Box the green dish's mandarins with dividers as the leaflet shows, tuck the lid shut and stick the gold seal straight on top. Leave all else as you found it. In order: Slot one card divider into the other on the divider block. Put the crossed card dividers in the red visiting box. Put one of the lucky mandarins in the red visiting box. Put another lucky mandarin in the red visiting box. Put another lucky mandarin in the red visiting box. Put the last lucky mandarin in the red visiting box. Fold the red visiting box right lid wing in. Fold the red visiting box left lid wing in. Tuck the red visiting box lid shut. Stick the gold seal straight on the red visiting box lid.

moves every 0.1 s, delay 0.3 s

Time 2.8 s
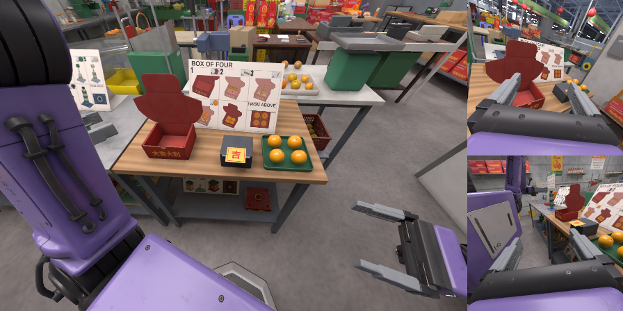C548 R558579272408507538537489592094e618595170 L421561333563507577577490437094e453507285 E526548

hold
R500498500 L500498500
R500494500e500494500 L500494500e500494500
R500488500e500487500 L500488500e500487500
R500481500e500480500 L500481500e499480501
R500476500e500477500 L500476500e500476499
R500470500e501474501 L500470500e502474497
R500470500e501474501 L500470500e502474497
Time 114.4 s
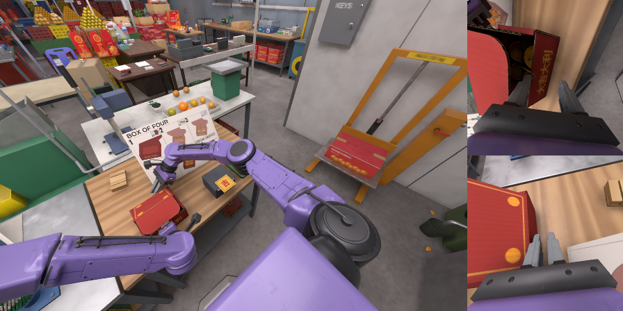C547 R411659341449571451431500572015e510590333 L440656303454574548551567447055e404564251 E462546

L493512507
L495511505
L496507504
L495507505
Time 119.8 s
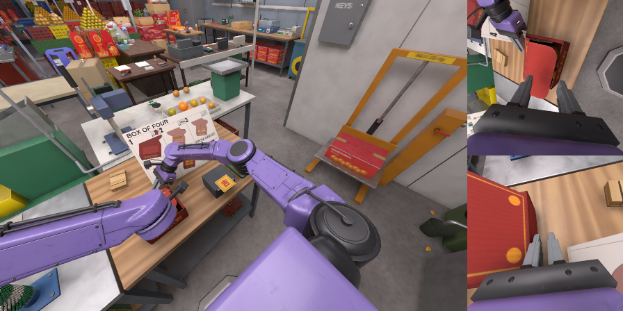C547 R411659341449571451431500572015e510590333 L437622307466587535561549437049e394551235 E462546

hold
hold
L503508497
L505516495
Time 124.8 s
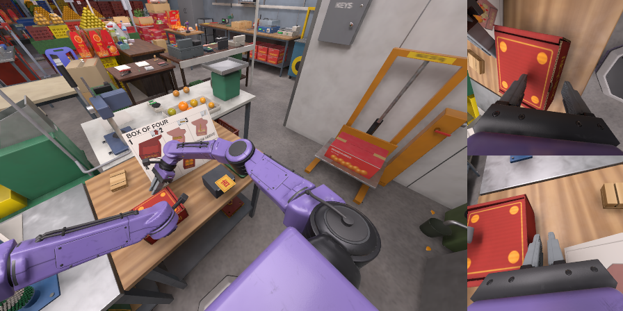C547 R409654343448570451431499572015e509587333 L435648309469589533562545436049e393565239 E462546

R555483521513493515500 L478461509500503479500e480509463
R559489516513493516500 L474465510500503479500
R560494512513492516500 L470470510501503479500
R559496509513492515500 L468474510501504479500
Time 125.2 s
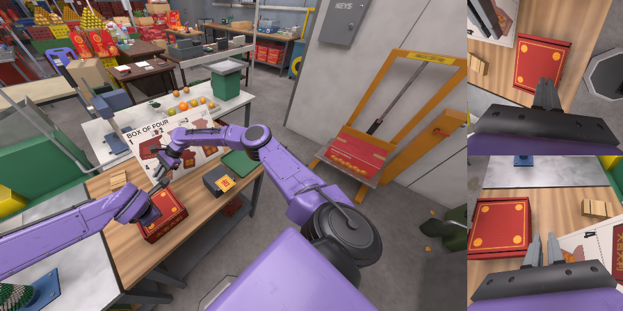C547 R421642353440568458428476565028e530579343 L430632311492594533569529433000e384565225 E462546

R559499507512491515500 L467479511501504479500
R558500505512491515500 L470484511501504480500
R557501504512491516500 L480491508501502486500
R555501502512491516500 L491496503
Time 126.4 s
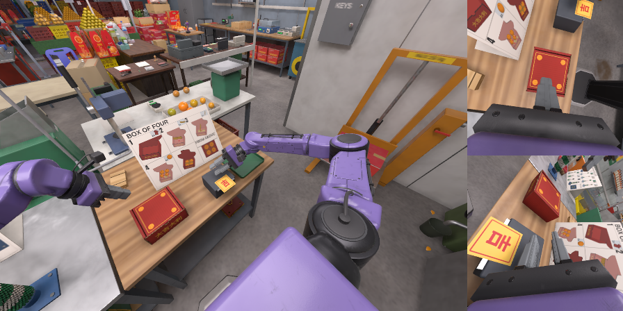C547 R482639358417543464449416517028e590583330 L412617317534588533570500428000e380571216 E462546

R548501495512490517500
R544501495511491516500
R531500496507494511500
hold
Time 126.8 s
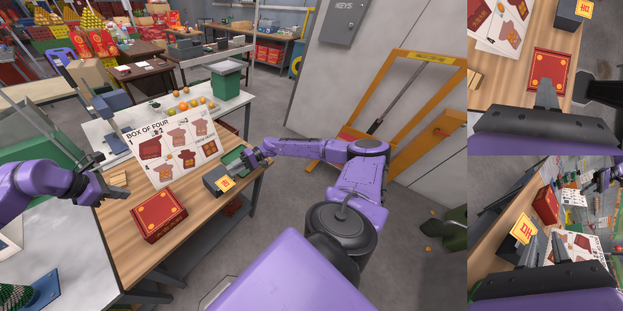C546 R500639357414531460466406499028e597581324 L412617317534588533570500428000e380571216 E462546

hold
hold
hold
hold
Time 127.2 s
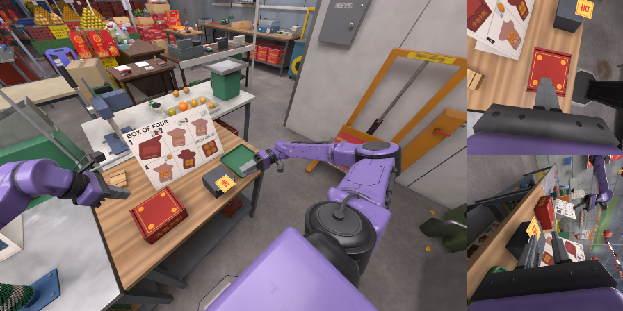C547 R510639355413524457479403489028e599581322 L412617317534588533570500428000e380571216 E462546

R499517496
R496532492
R488535488
R482525487
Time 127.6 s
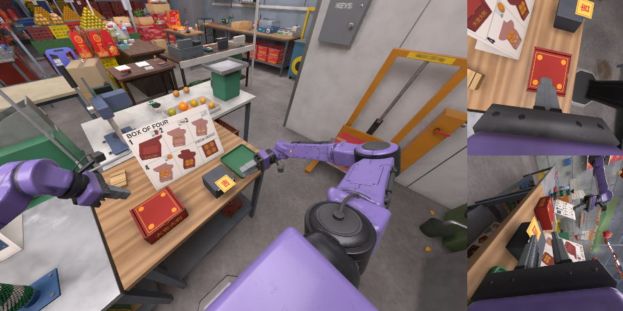C547 R510639355413524457479403489028e599581322 L412617317534588533570500428000e380571216 E462546

R477514487
R478508488
R485504492
R493502496
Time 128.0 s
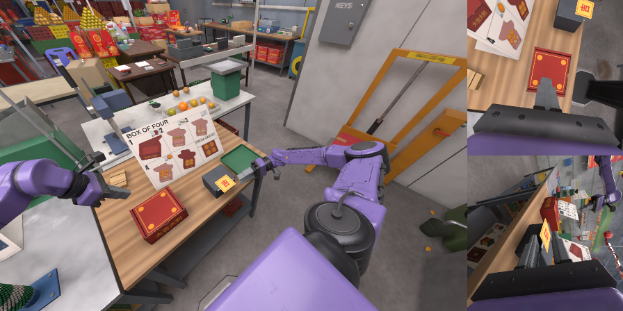C547 R505650351413524456479403489028e595584325 L412617317534588533570500428000e380571216 E462546

hold
R500500500500501500472
hold
hold
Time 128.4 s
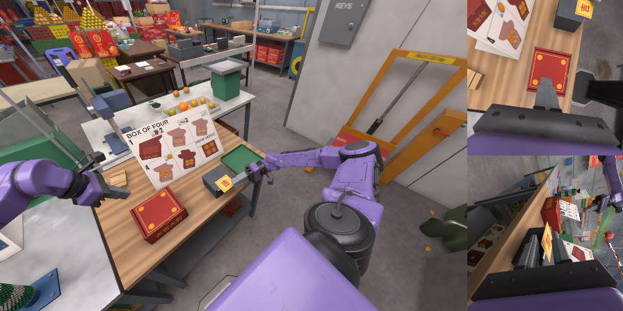C547 R500652349413524457479403489028e594585327 L412617317534588533570500428000e380571216 E462546

hold
hold
hold
R500499500499500496500
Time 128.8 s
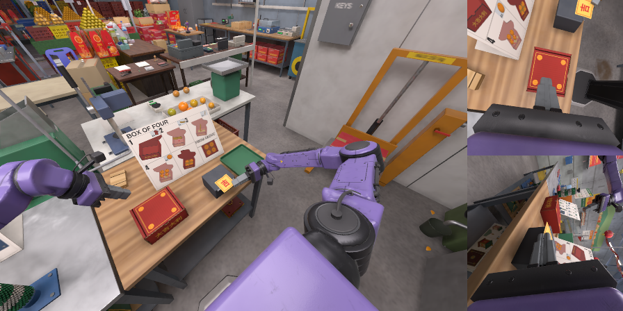C546 R500652349413524457479403489000e594585327 L412617317534588533570500428000e380571216 E462546

R499498500497500493500
R499496500495499490500
R498494501495499489500
R497493501495499488500
R496493502495500488500
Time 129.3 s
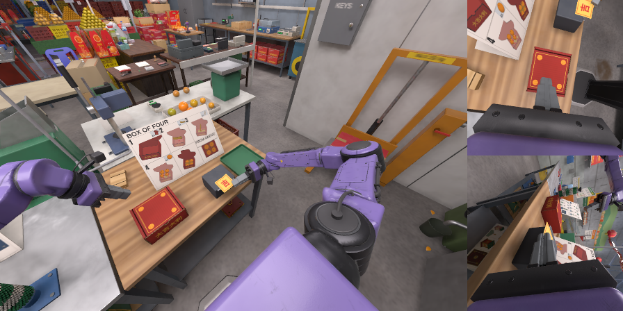C547 R500651349414527457474404492000e594584326 L412617317534588533570500428000e380571216 E462546

R494493502494500489500
R494492503495500489500
R493491503495499489500
R493490503495499488500
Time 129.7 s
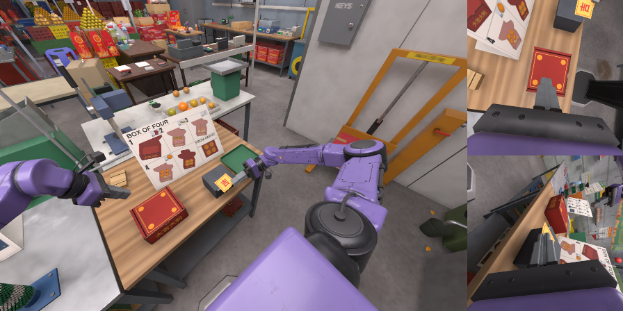C546 R499649349419537455460409498000e595582326 L412617317534588533570500428000e380571216 E462546

R493490503494500488500
R493490503494500487500e493501505
R492490503495500490500e494503504
R492489504497500492500e494502505
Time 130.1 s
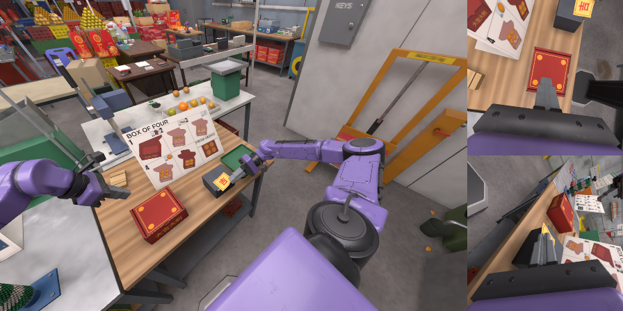C547 R497646350425545451447416504000e593582328 L412617317534588533570500428000e380571216 E462546

R491488504498500495500
R491487504498500495500
R490487504498500496500
R490486505498500496500
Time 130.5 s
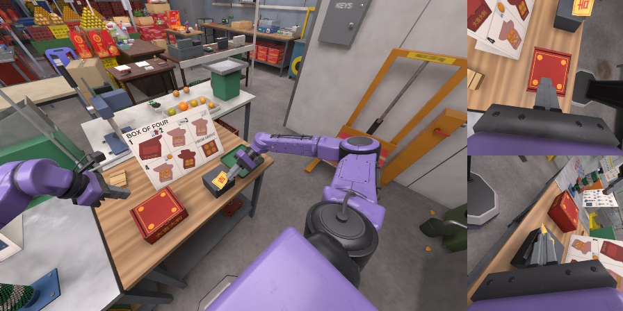C547 R494642352431551449436423508000e591582329 L412617317534588533570500428000e380571216 E462546

R490486505498500496500
R489485505498500495500
R489485505497500494500
R488484505497500495500
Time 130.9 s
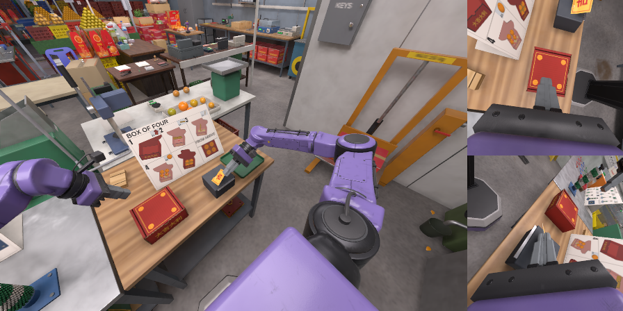C547 R490637353434554447432427510000e588581332 L412617317534588533570500428000e380571216 E462546

R492489503498500497500
R496495501
hold
hold
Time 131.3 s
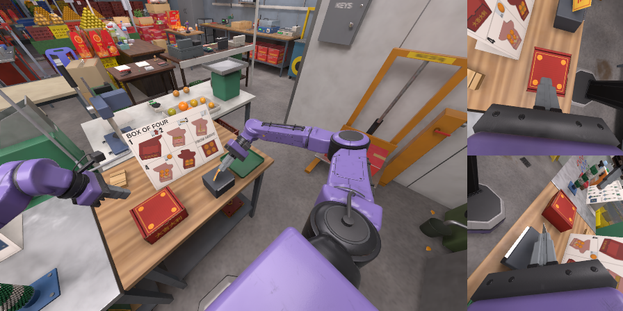C547 R486631355438556445428432513000e584580334 L412617317534588533570500428000e380571216 E462546

R500493500
R497486498
R480482489503498504500
R461483478505497508500
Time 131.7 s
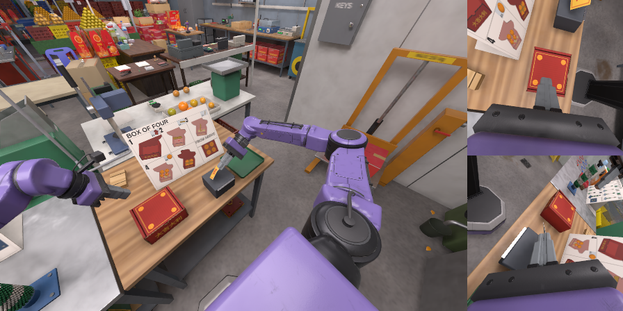C547 R486631355438556445427432513000e583580334 L412617317534588533570500428000e380571216 E462546

R447486470506496512500
R443490468507496512500e479507510
R443495468507497513500
R443499467508498513500
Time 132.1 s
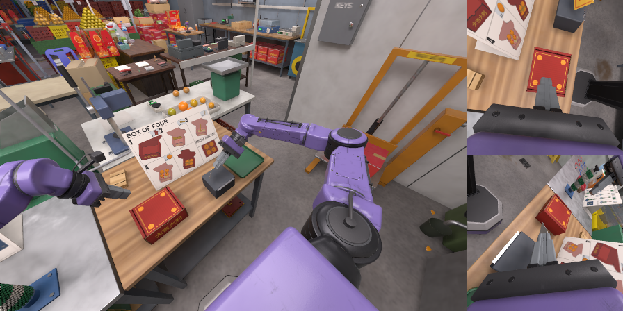C547 R477625350436555446431428508000e580579336 L412617317534588533570500428000e380571216 E462546

R444503467508498513500
R444507466508499513500
R445512466508499514500
R447517466509500514500e467522505
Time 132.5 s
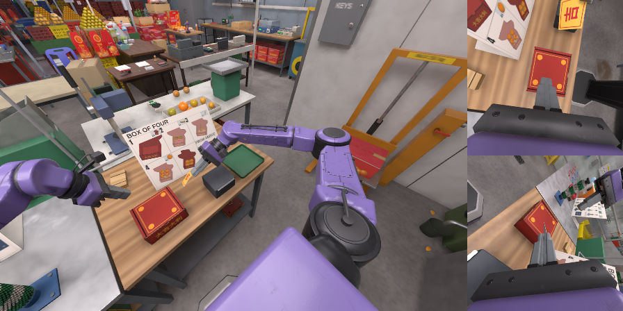C547 R456623339430549448443418498000e571583340 L412617317534588533570500428000e380571216 E462546

R451523466510501514500
R459530468509502513500 L501503500
R480541476507501509500 L504519503
R501549486504501505500 L508538505
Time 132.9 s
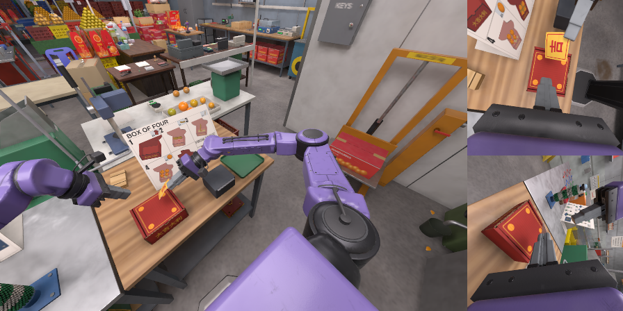C547 R436628326424542451458410488000e558589342 L412617317534588533570500428000e380571216 E462546

R512545494 L510551508
R512533497 L511551508
R507516498 L507535505
R502507499
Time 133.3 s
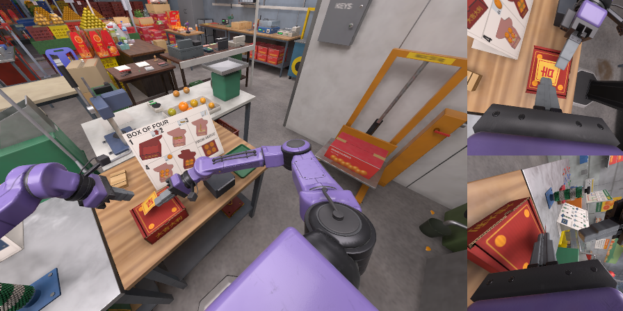C546 R430643318419538455467407482000e556600341 L414626318534588533570500428000e381576219 E462546

R500501499
hold
hold
hold
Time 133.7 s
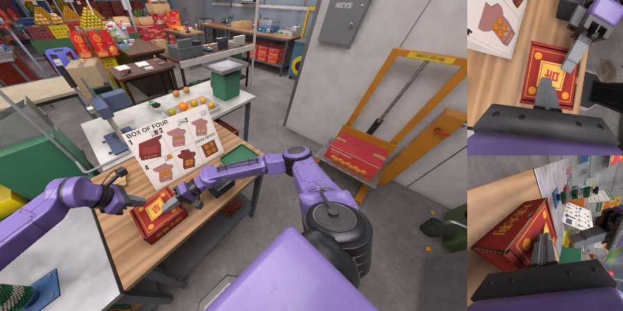C547 R432649318419537455468407482000e556602339 L416637320534588533570500428000e381580220 E462546

L500500500
L502511502
L505530507
L507540509
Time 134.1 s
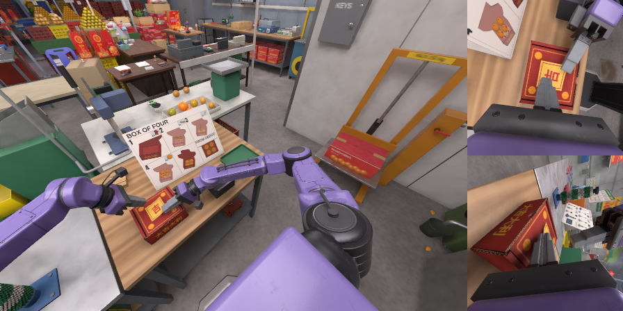C547 R432649317419537455467407482000e556602339 L416637320534588533570500428000e381580220 E462546

L504536506
L502522503
L500510500
hold
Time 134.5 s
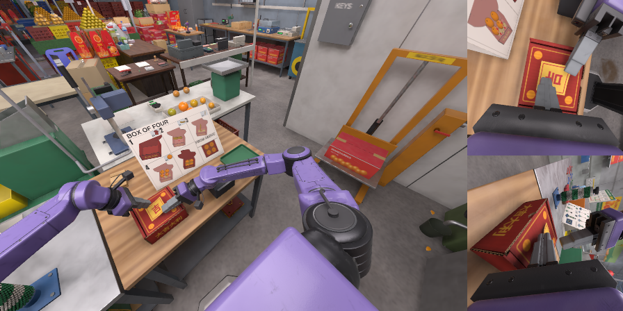C547 R432649318419537455467407482000e556602339 L418647322534588533570500428000e383585224 E462546

hold
hold
R498496500 L500504499
R496493499500500500520
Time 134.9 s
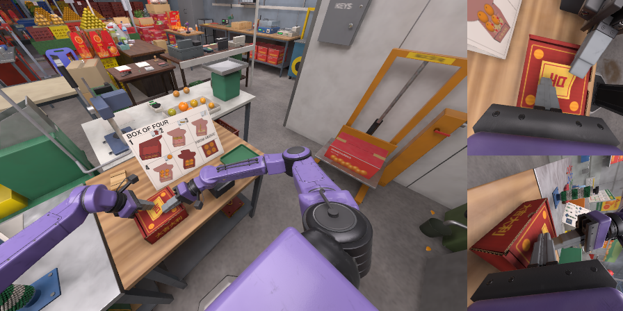C546 R432649318418537456468407482000e556602340 L418650323534588534570501428000e383586224 E462546

R496493499
hold
hold
R499500500
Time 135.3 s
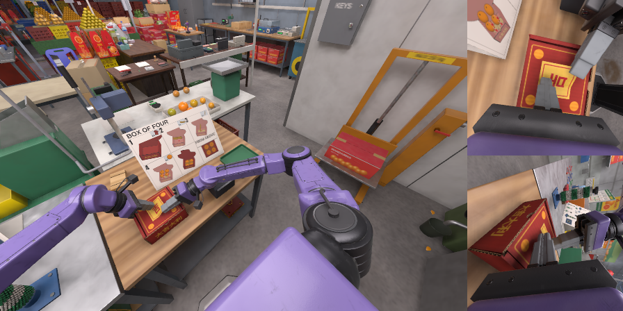C546 R431647317418537456468407482019e556601340 L418650323534588534570501428000e383586224 E462546

hold
hold
hold
R502500502
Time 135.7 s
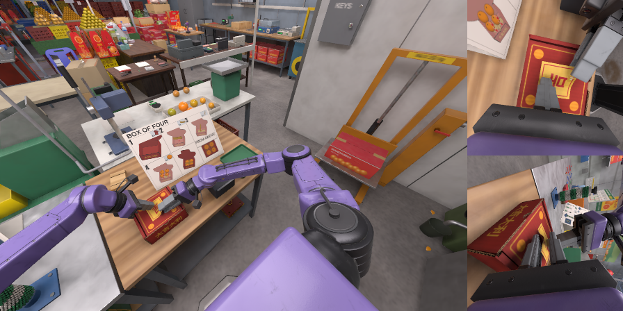C546 R431647317418537456468407482020e555601340 L418650323534588534570501428000e383586224 E462546

R512498508e513501498
R524496514e524499496 L501503499
R529493517 L504497496
R528490516499499500520 L509492491
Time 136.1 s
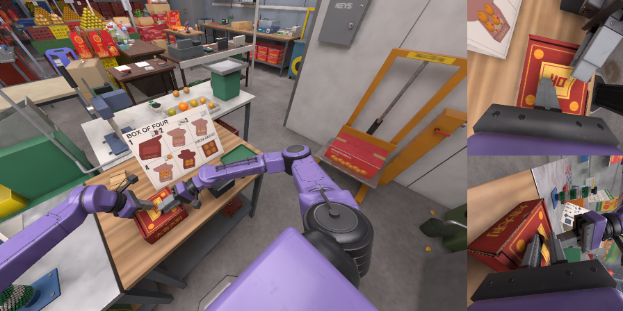C546 R431647318418537456468407481020e557601340 L418650323534588534570501428000e383586224 E462546

R531484516 L518492482
R534479517 L524498475
R526483512500500500500 L520506480
L510510490
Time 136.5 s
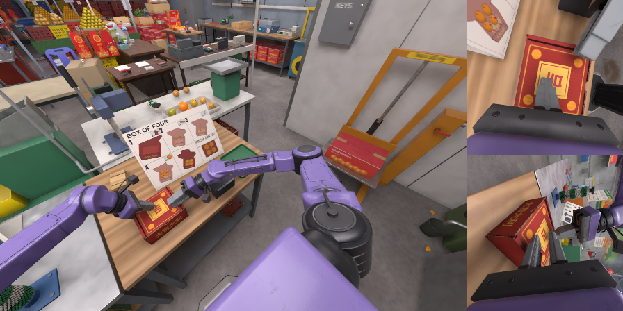C547 R441644323419537455467407482040e567598338 L420648321534588533570500428000e382584221 E462546

R502499502 L502509498
L500505501
L503497504
L508492509
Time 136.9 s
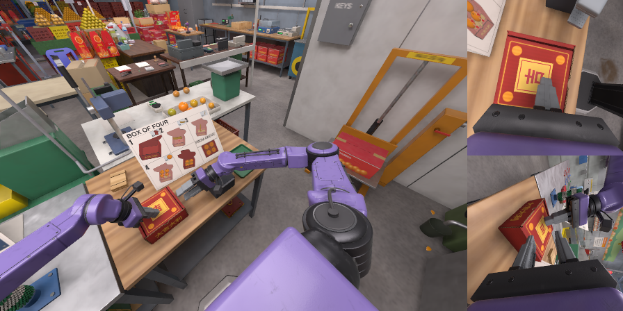C546 R449639327419537455468407482040e573594337 L426650315534588533570501428000e380585219 E462546

L518492519
R500500500 L525497525
L521505520
L511509510
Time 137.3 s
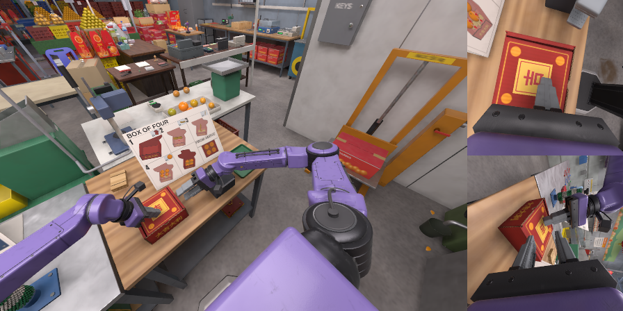C546 R450639327419537455467407482040e573594337 L428649317534588533570500428000e382584222 E462546

L502508502
L498503500
L495497503
L490492509
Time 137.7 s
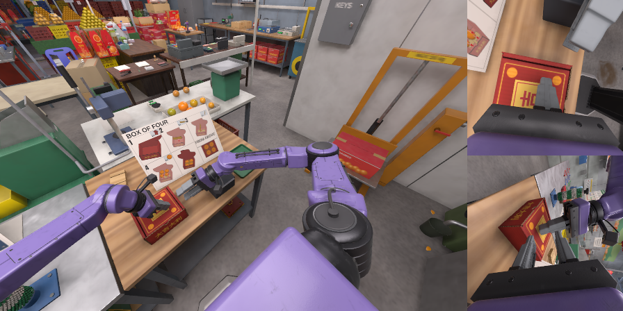C547 R449639327419537455468407482040e573594337 L434650323534588533570500428000e385585228 E462546

L482491519
L476496525
L480504519
L490510509
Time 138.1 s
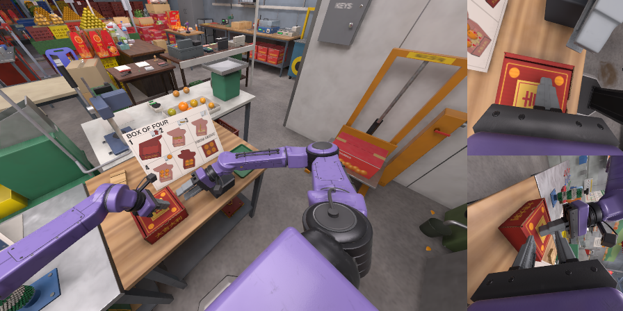C547 R449639327419537455467407482040e573594337 L432649325534588533570500428000e386585230 E462546

L498509502
L500502499500500500510
L498485494500500500509
L494467488500500500524e490487485
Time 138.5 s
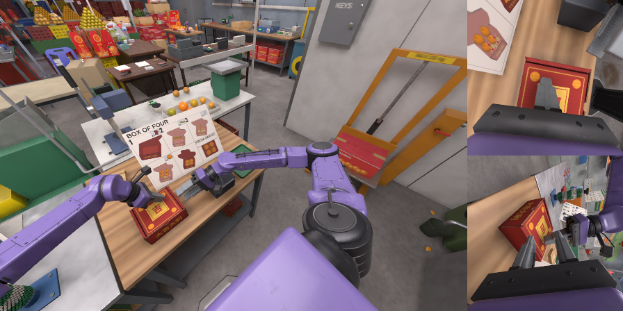C547 R449639327419537455467407482040e573594337 L426650331534588533570500428000e388586233 E462546

L490453481
L489451474500500500518
L488453470
L488456472
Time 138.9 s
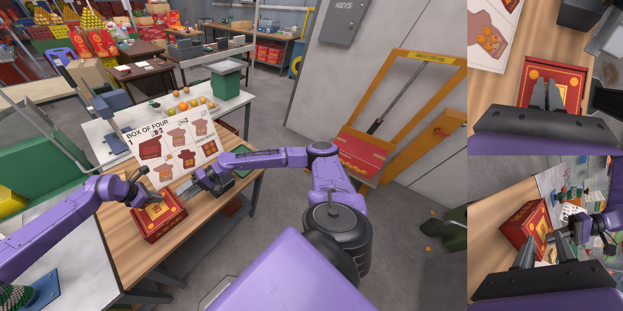C547 R450639327419537455467407482040e573594337 L425643328534588533570500428024e385582228 E462546

L492470481
hold
L500497497
L500500500
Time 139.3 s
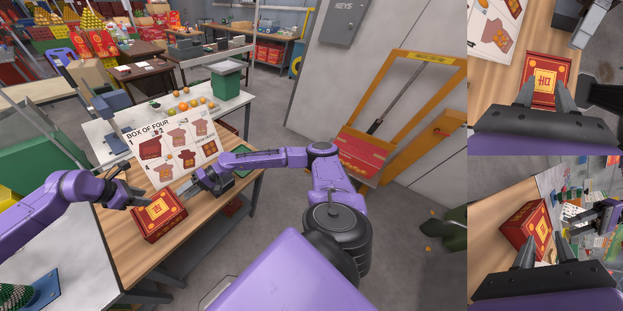C546 R449639327419537455468407482040e573595337 L420626319534588534570501429040e380575218 E462546

hold
hold
hold
hold
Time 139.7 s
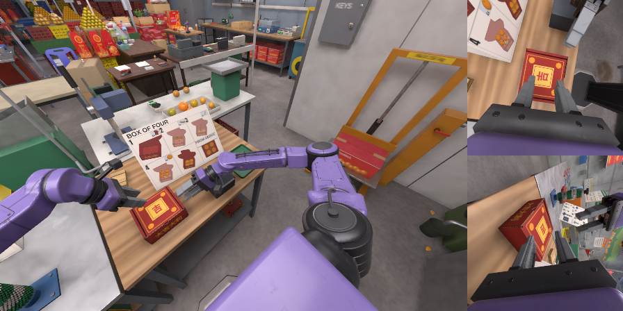C547 R449639327419537455467407482040e573595337 L420625317534588533570500428040e380574218 E462546

hold
hold
hold
hold
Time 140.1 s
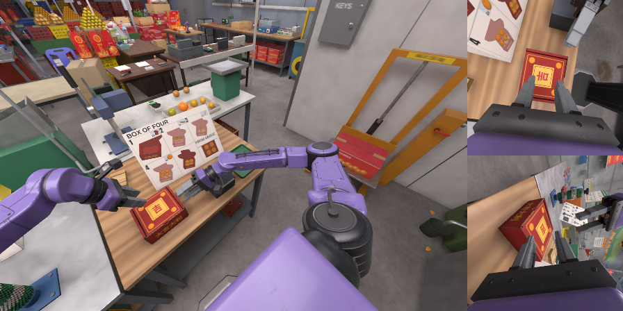C547 R449639327419537455467407482040e573595337 L420625317534588533570500428040e380574218 E462546

hold
hold
hold
hold
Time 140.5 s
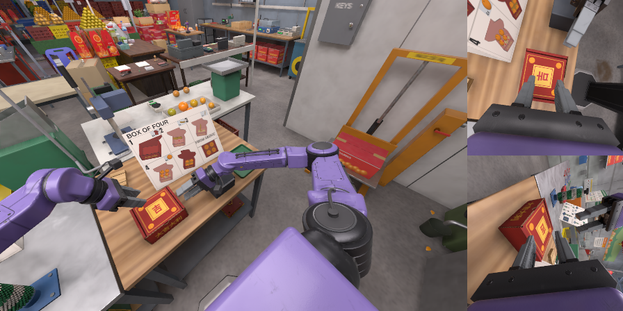C547 R449639327419537455467407482040e573595337 L420625317534588533570500428040e380574218 E462546

done
